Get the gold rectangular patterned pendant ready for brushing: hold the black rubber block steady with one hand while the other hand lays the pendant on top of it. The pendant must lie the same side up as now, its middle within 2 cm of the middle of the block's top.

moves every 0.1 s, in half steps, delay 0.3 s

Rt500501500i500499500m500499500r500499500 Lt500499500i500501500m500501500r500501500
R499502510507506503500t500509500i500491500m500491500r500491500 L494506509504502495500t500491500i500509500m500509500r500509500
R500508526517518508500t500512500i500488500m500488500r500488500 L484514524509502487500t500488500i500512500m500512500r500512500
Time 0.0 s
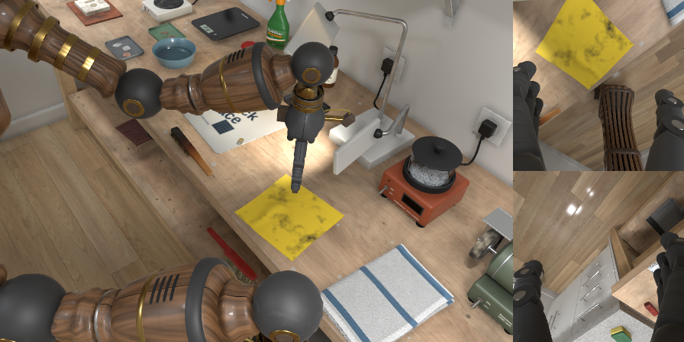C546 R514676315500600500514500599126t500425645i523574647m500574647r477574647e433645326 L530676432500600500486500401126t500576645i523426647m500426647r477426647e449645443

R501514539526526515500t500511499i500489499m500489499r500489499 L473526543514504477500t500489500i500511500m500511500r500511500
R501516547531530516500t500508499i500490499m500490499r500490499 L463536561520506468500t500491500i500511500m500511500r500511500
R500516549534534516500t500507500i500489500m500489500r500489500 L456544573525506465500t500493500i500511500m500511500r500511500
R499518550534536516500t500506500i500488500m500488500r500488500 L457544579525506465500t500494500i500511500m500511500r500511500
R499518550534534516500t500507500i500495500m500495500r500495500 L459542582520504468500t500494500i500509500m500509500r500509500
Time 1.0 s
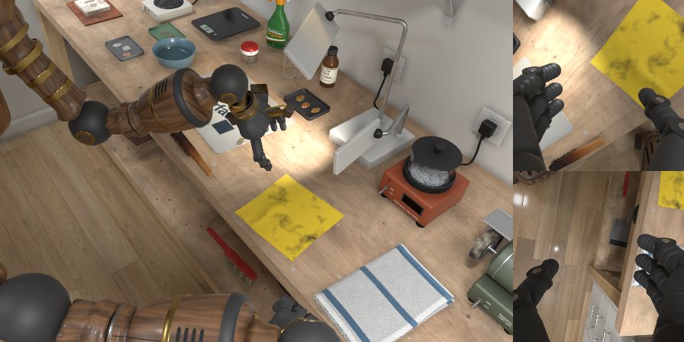C546 R514684338489584552564466569084t500446645i523548647m500548647r477548647e436639322 L515693464545585527488535407084t500554645i523452647m500452647r477452647e411679461

R499522550534534516500t500505500i500499500m500499500r500499500 L477528595501496487500t500489500i500505500m500505500r500505500
R499520550536536515500t500511500i500495500m500495500r500495500 L480524595499496491500t500500499i500497500m500497500r500497500
R497522552537536517500t500502500i500501500m500501500r500501500 L482520596494494494500
R497522552535534518500i500501500m500501500r500501500 L483518598492494498500
R498520553534534516500 L487514600488494503500
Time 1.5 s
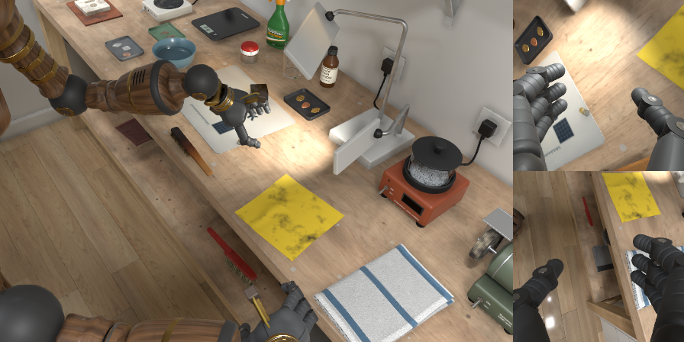C546 R514690353498562579587462531075t500452645i523545647m500545647r477545647e431648322 L508701490556577531495540409072t500546645i523456647m500456647r477456647e394677490

R496522554534534516500 L490512601484492505500
R496522554534534516500 L493508601482490509500
R498522553536536515500 L496506602480490513500
R498522553537536517500 L500502602477490512500
R496522554535534518500 L500502602475490513500
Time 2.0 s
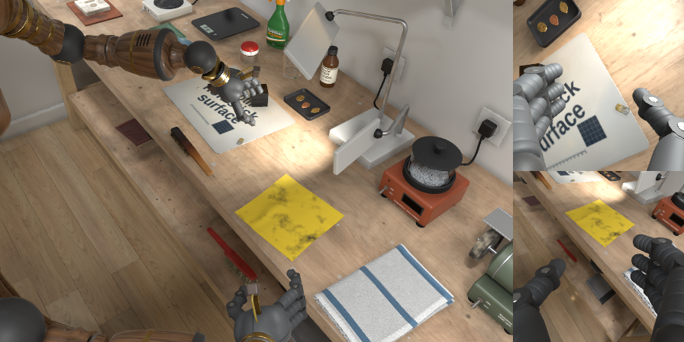C546 R514695368519535592596474490075t500453645i523545647m500545647r477545647e419662327 L505705518551582525501528404078t500549645i523453647m500453647r477453647e390659517

R497518552531532516500 L499502600476490515500
R497516544526528512500 L500502594478490514500
R499512529517518508500 L500502578481492512500
L499502559486494509500
R500500500503502501500 L500502533492496505500
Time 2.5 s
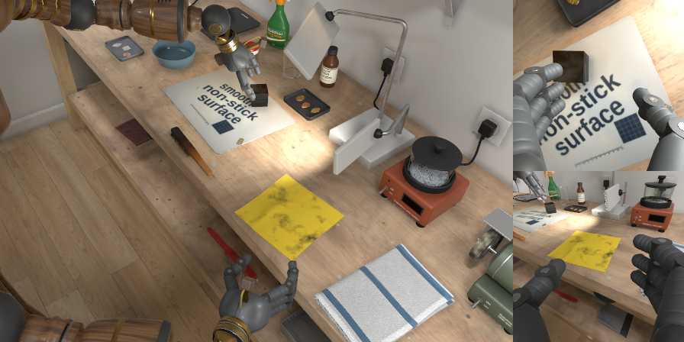C546 R514700382544511589590497456075t500453645i523546647m500546647r477546647e405674337 L504706545538592510508507401078t500549645i523453647m500453647r477453647e398645526

L499500510
hold
hold
L498500501
hold
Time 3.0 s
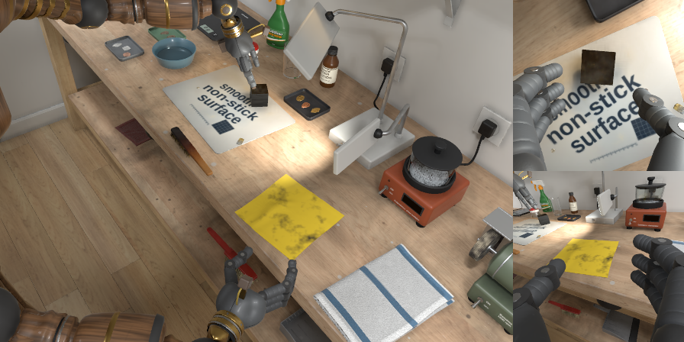C546 R514701383547509588588500453075t500453645i523546647m500546647r477546647e404675338 L504707553534594504511500401078t500549645i523453647m500453647r477453647e403644524

L503502501t500494500i500504500m500504500r500504500
L507514500
L513530501i500504500m500504500r500504500
L517542504t500499500i500500499m500500499r500500499
L519550504t500492500i500505500m500505500r500505500
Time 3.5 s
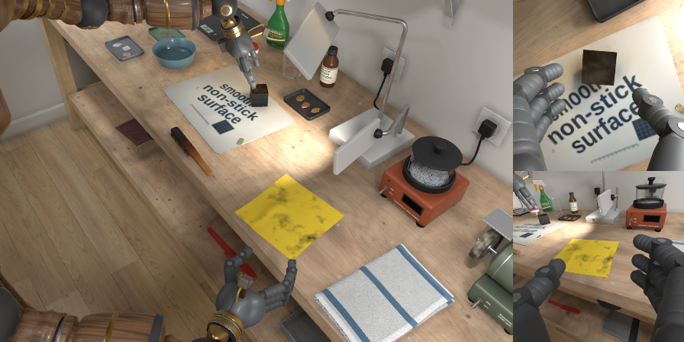C546 R514701383547509588588500453075t500453645i523546647m500546647r477546647e404674338 L505708554534594504511500401072t500546645i523456647m500456647r477456647e404645523

L518550503t500498500i500503500m500503500r500503500
L514544500t500491499i500505500m500505500r500505500
L512534500t500501500i500501500m500501500r500501500
L507526500
L503514498i500499500m500499500r500499500
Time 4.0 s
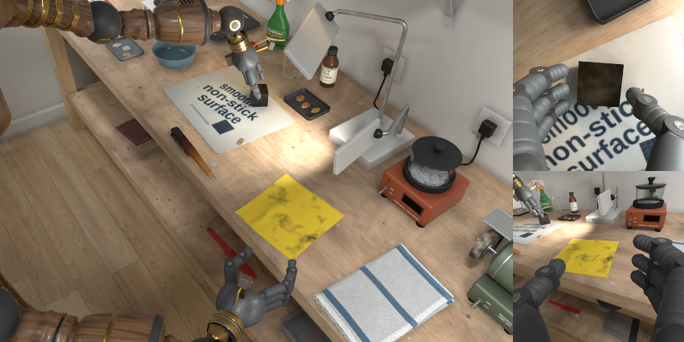C546 R514701383547509588588500453075t500453645i523546647m500546647r477546647e404675338 L510721555534594503511500401063t500540645i523460647m500460647r477460647e415649515

L500502500
hold
Lt500495500i500505500m500505500r500505500
Lt500492500i500507500m500507500r500507500
Lt500491500i500504500m500504500r500504500
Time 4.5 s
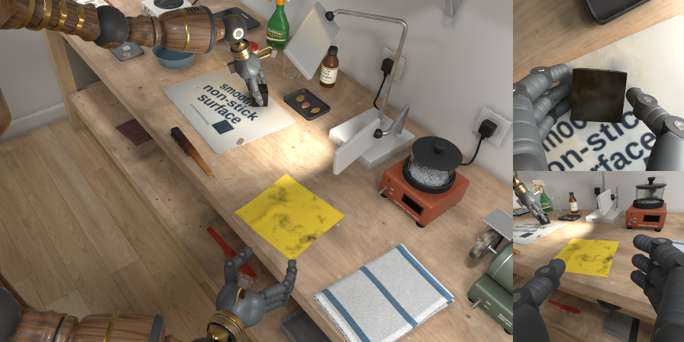C546 R514701383547509588588500453075t500453645i523546647m500546647r477546647e404674338 L511725554534594504511500401063t500541645i523460647m500460647r477460647e418649512

Lt500497500i500503500m500503500r500503500
Lt500495500i500505500m500505500r500505500
Lt500496500
Li500505500m500505500r500505500
Lt500490498i500504499m500504499r500504499
Lt500479494i500510498m500510498r500509498
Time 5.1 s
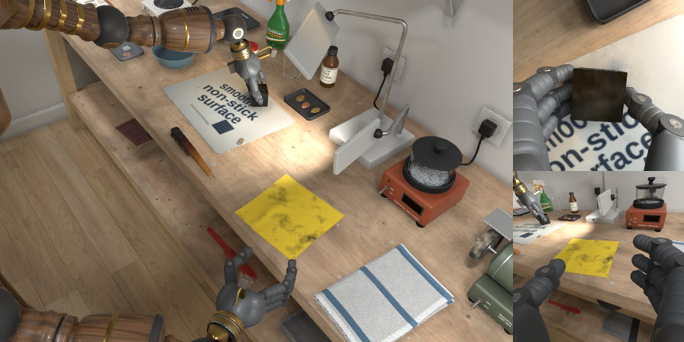C546 R514701383547509588588500453075t500453645i523546647m500546647r477546647e404674338 L511725555534594504511500401047t500533645i523468647m500468647r477468647e418649512

Lt500472490i500513497m500513497r500513497
L500496500t500475491i500512497m500512497r500512497
L500482500t500477493i500514497m500514497r500514497
L498466501t500481494i500513497m500513497r500513497
L498462501t500483496i500512498m500512498r500512498
L499468498t500484496i500510498m500510498r500510498
L499480498t500485496
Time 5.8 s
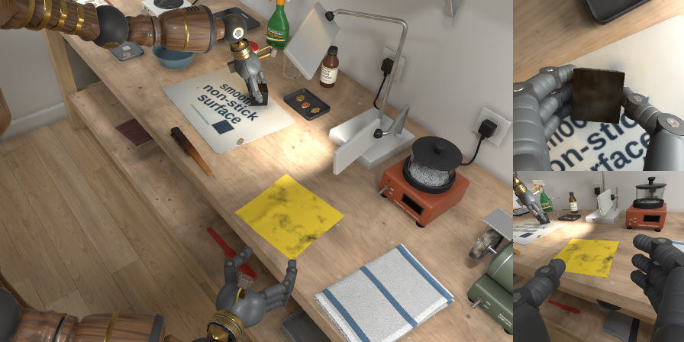C546 R514701383547509588588500453075t500453645i523546647m500546647r477546647e404674338 L511722554534594504511500401042t500529644i523469646m500469646r477469646e416649514

Lt500485496i500508498m500508498r500508498
Lt500486497
Lt500487497i500507499m500507499r500507499
R499498503 L499498494500502500500
R507492515 L499498472500504500500
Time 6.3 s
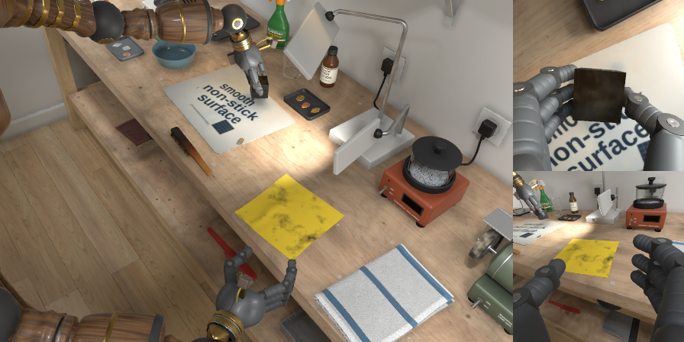C546 R514701383547509588588500453075t500453645i523546647m500546647r477546647e404674338 L511717555534594504511500401043t500530644i523470646m500470646r477470646e415648515

R513488528 L499496449500504500500
R515488531 L499496423500506500500
R513490525 L500498406500508500500
R507494512 L499498397500508500500
R501500502 L498496392498510501500
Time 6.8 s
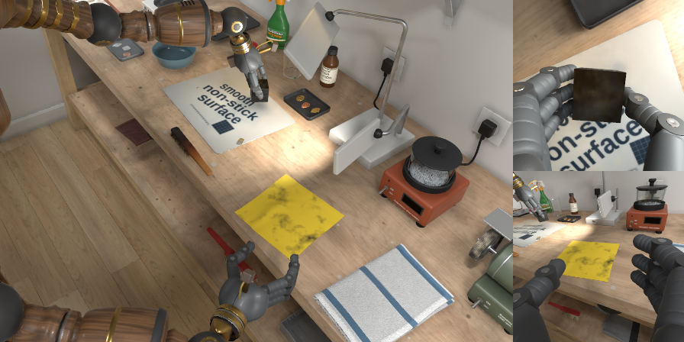C546 R516699387547509588588500453075t500453645i523546647m500546647r477546647e406673341 L511717547534594503509500400044t500531645i523469647m500469647r477469647e410652515

L500494394498510501500
L500494394500510500500
L502492395500510500500
L505490395498510501500
L505490395498510501500
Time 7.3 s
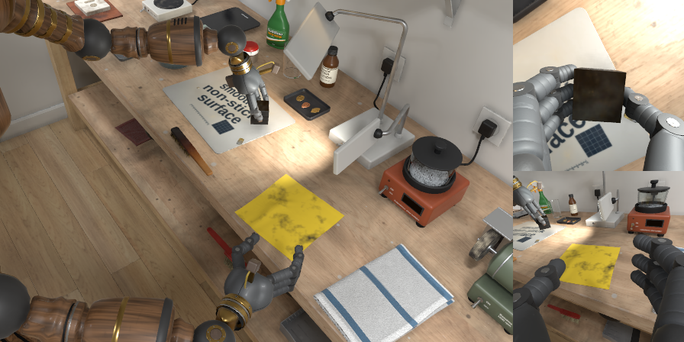C546 R518699390547509588588500453075t500453645i523546647m500546647r477546647e407672342 L511716518534594500500500400044t500531645i523469647m500469647r477469647e405661509

L507488394499512498500
L507486394499512498500
L508484396500512500500
L511482397500512500500
L512482395498512501500
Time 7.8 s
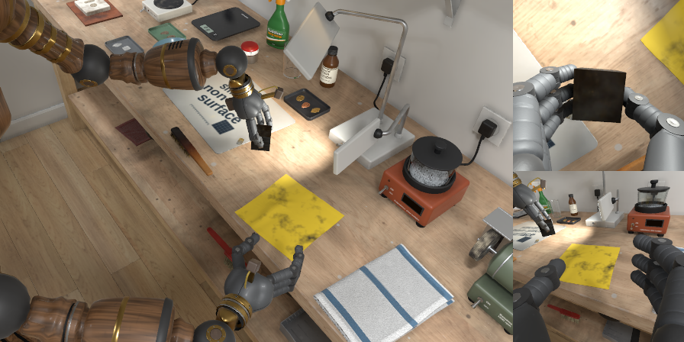C546 R518699390547509588588500453075t500453645i523546647m500546647r477546647e407672342 L512714489534594497490500401044t500531645i523469647m500469647r477469647e408670493

L511480397498514501500
L513478397500514500500
L514476399500514500500
L517474399500514500500
L517472399500514500500
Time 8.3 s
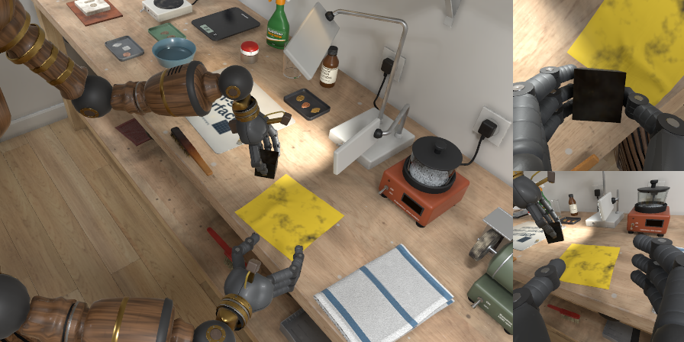C546 R518699390547509588588500453075t500453645i523546647m500546647r477546647e407672342 L516709460533594492478500403044t500531645i523469647m500469647r477469647e414676471

L519472398500514500500
L520472400500514500500
L521470402499514498500
L519470406499514498500
L517472414500514500500
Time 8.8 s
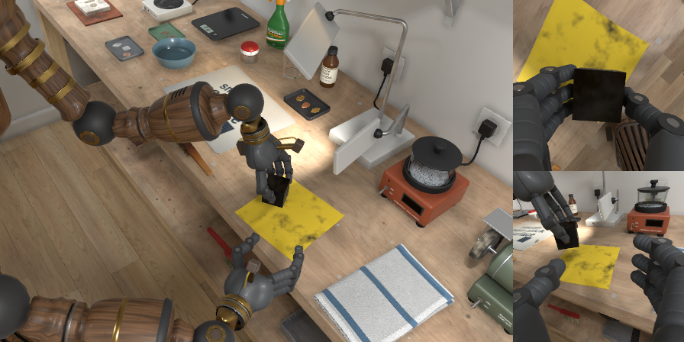C546 R518699390547509588588500453075t500453645i523546647m500546647r477546647e407672342 L521703432532594488465500406044t500531645i523469647m500469647r477469647e422673447

L514476432500510500500
L510482451500508500500
L504490476
hold
hold
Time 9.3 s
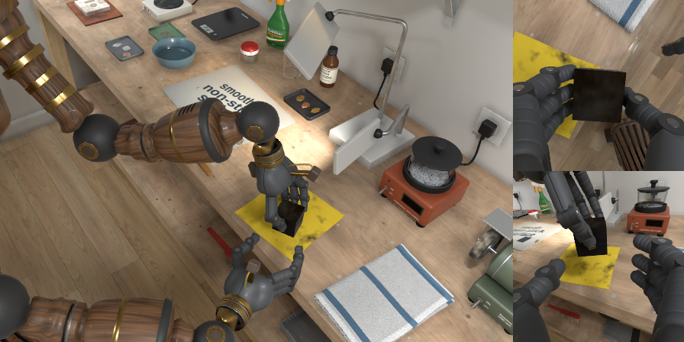C546 R518699390547509588588500453075t500453645i523546647m500546647r477546647e407672342 L526696409530594485454500411044t500531645i523469647m500469647r477469647e428666432

hold
R501498502
R508498516
R517500534
R524500546
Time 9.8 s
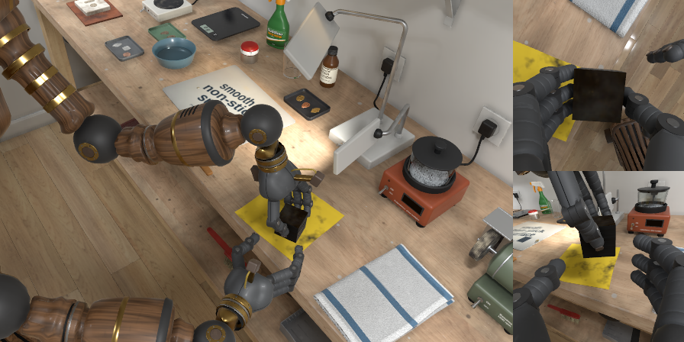C546 R518699390547509588588500453075t500453645i523546647m500546647r477546647e407672342 L526695407530594484453500412044t500531645i523469647m500469647r477469647e428666432

R527500551
R523498544
R516498533
R508498516
hold
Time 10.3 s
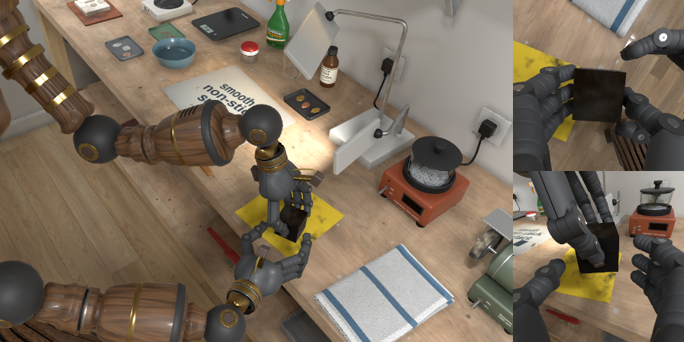C546 R523699400547508588588500453075t500453645i523546647m500546647r477546647e416665347 L526695407530594484453500412044t500531645i523469647m500469647r477469647e428666432

hold
Rt500504500i500496500m500496500r500496500
Rt500511500i500488500m500488500r500488500
Rt500511500i500488500m500488500r500488500
Rt500511500i500488500m500488500r500488500
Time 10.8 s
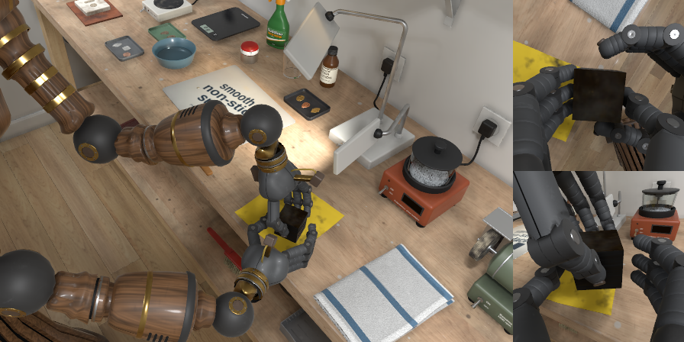C546 R525699403547509588588500453075t500453645i523545647m500545647r477545647e417664348 L526695407530594484453500412044t500531645i523469647m500469647r477469647e428666432

Rt500510500i500495500m500495500r500495500
Rt500505500i500495500m500495500r500495500
Rt500501500i500499500m500499500r500499500
Rt500511497i500494499m500494499r500494499
Rt500522493i500489497m500489497r500489497
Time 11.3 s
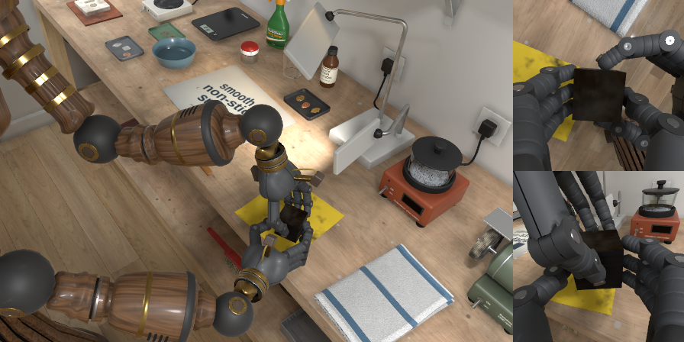C546 R525699403547509588588500453049t500465645i523532647m500532647r477532647e417664348 L526695407530594484453500412044t500531645i523469647m500469647r477469647e428666432

Rt500529490i500485496m500485496r500485496
Rt500526492i500486497m500486497r500486497
Ri500486497
Rt500521494i500488498m500488498r500488498
Rt500518495i500489498m500490498r500490498
Rt500516495i500491498m500491498r500491498
Rt500515496r500492498 Lt500484496i500509498m500509498r500508498
Rt500514497i500492499m500492499r500492499
Lr500509498
R499498498m500493499r500493499 Lt500483496
hold
Rt500514497i500493499
hold
Lt500485496m500508498r500507498
